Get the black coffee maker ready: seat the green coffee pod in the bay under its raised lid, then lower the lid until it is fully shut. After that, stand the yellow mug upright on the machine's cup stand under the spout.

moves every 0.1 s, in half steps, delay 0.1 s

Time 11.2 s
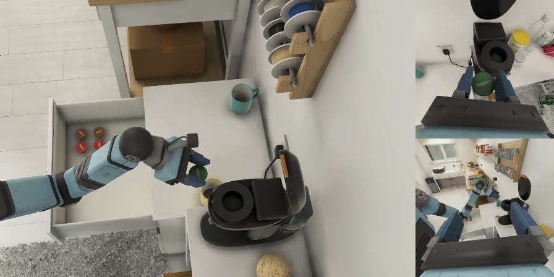C565 R466700243511507599599488490094e470785150 L508755343581556483479500402043e415812356

L512486470
L506494488
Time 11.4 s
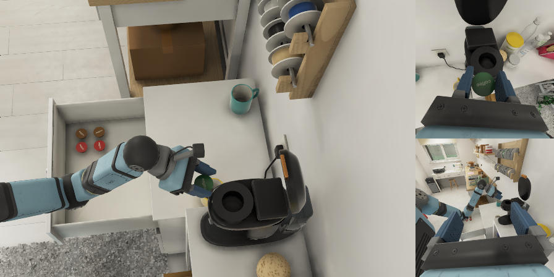C565 R466700243511507599599488490094e470785150 L509753339581556482478500402043e417811355

hold
hold
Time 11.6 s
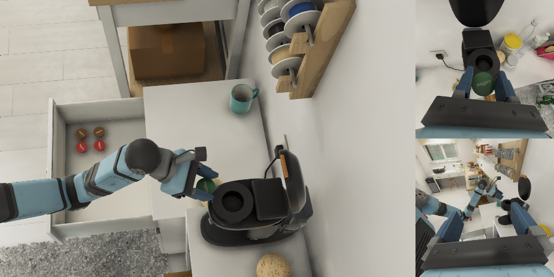C565 R466700243511507599599488490094e470785150 L510753339581556482478500402043e418811354

L510502497
L525506493
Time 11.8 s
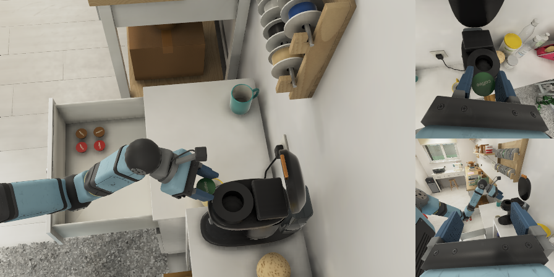C565 R466700243511507599599488490094e470785150 L510753339581556482478500402043e418811354

L545510490
L558512487500498500500
